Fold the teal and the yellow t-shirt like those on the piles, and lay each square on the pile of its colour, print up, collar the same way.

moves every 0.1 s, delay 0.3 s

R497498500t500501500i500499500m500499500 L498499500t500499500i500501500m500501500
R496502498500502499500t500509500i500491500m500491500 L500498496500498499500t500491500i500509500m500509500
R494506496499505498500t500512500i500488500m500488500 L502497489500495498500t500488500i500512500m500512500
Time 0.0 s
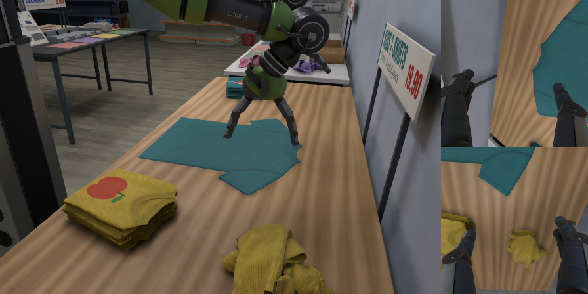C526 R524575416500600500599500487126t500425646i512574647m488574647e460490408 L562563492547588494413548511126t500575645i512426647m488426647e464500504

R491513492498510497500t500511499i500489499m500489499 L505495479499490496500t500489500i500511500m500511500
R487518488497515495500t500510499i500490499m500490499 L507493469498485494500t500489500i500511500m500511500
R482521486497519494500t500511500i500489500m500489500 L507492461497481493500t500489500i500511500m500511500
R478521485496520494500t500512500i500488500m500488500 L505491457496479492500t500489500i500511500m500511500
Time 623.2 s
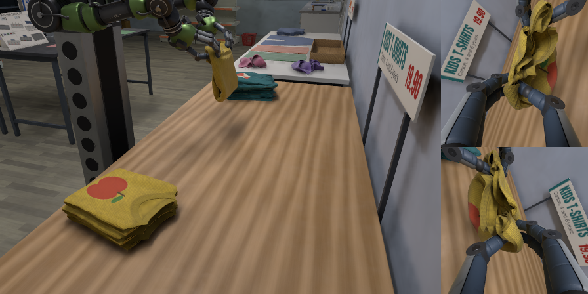C526 R495550518583550525556427460000t500494644i512510647m488511647e375520511 L504550548555550433431572497001t500507643i512490647m488488646e411520628

hold
B500496499
B499489497
B498481494
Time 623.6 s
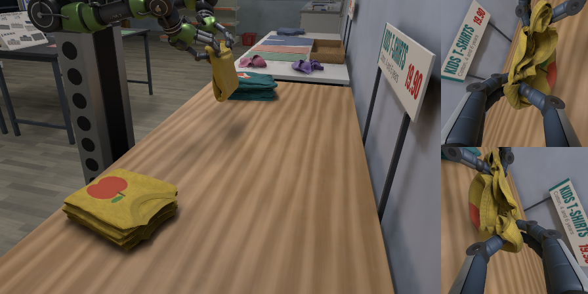C526 R495550518583550525556427460000t500494644i512510647m488511647e375520511 L504550548555550433431572497001t500507643i512490647m488488646e411520628

B498472491
B497464489
B496456487
B495450484
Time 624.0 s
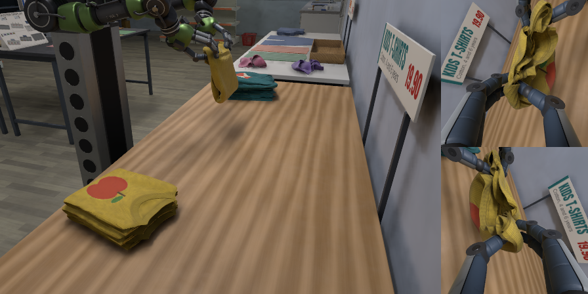C526 R492550511583550524555427460000t500494644i512510647m488511647e371520505 L502551541554550432430572498001t500507643i512490647m488488646e410520621

B495444482
B495440481
B494436481
B493433479
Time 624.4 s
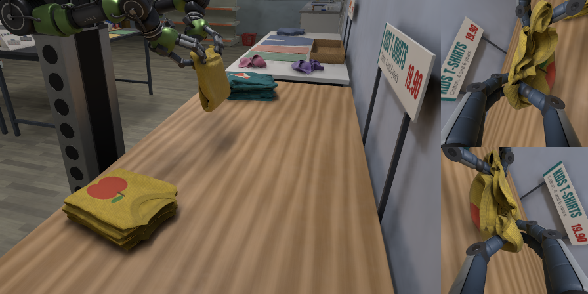C526 R482551488584550520554427457000t500494644i512510647m488511647e361520488 L492551517551550430431572501001t500507643i512490647m488488646e405520602

B493431478
B494431478
B494431479
B493432479
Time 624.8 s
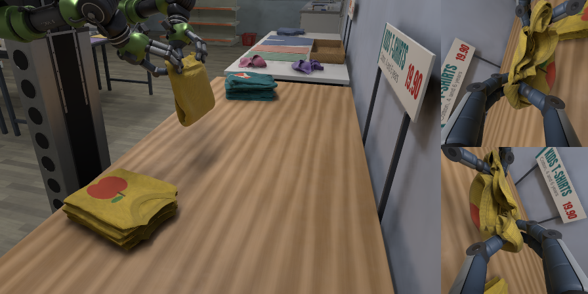C526 R467550458585550515551427454000t500494644i512510647m488511647e346520465 L479551486547550427431572505001t500508643i512490647m488488646e396520577

B493435480
B494439481
B495443482
B496449484
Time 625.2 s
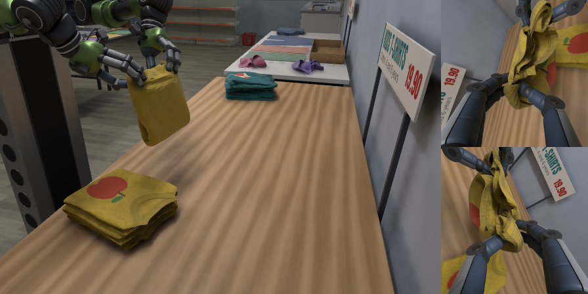C526 R449551428586550510548427451000t500494644i512510647m488511647e329520443 L463551455542550425431572509001t500508643i512490647m488489646e386520551

B496455486
B497462488
B497470490
B498478493
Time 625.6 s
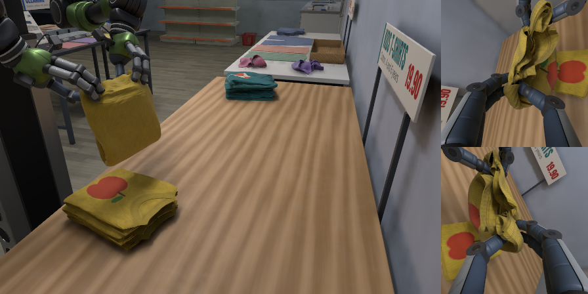C526 R433550405587550506545427448000t500494644i512510647m488511647e315520426 L449550432539550423432572513001t500508643i512490647m488489646e377520532

B499486496
hold
hold
hold
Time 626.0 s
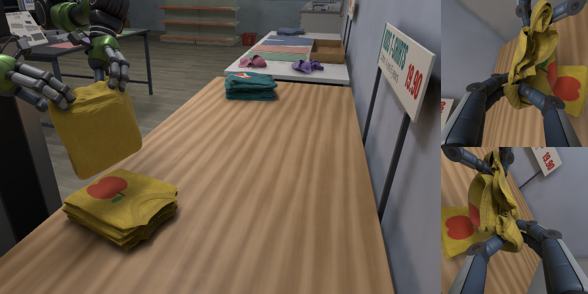C526 R426550395587550504544427448000t500494644i512510647m488511647e308520419 L442550422537550422432572514001t500508643i512490647m488489646e372520523

hold
hold
hold
hold
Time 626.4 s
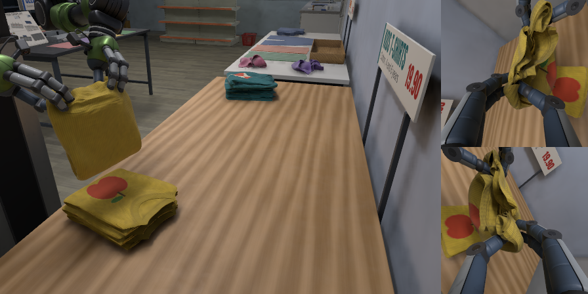C526 R427550396586550504544427448000t500494644i512510647m488511647e308520419 L443551422537550422432572514001t500508643i512490647m488489646e372520523

hold
hold
hold
hold
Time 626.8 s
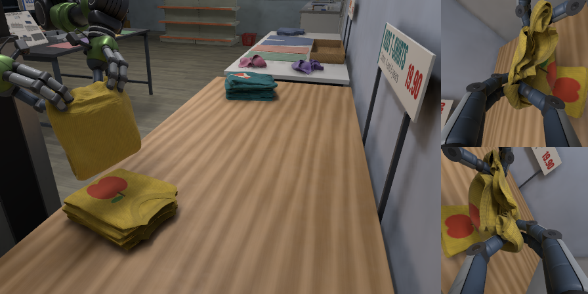C526 R426550395587550504544427448000t500494644i512510647m488511647e308520419 L442550422537550422432572514001t500508643i512490647m488489646e372520523

hold
hold
hold
R496500503501500500500 L496500503500500499500
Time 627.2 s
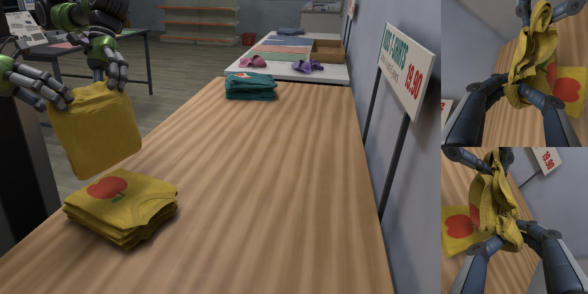C526 R427550396587550504544427448000t500494644i512510647m488511647e308520419 L442550422537550422432572514001t500508643i512490647m488489646e372520523

R493501506502500500500 L493501506501499498500
R488502511 L487502511
R484504514 L483504515
R481506516 L480506517
R480508516 L480508517
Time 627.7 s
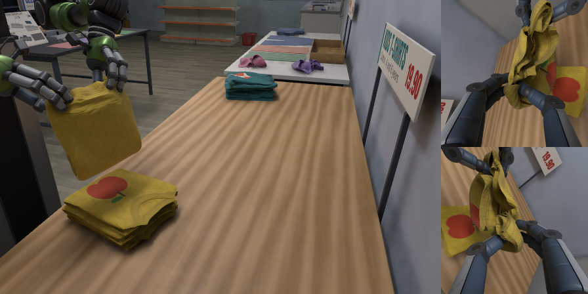C526 R425551397586550505544428447000t500494644i512510647m488511647e306519420 L441551423538550422433573514001t500508643i512490647m488489646e371519525

R480510515499501501500 L480509516500499500500
R481511515 L481511515
R481512514 L481512514501499500500
R481513513499500500500 L481513513
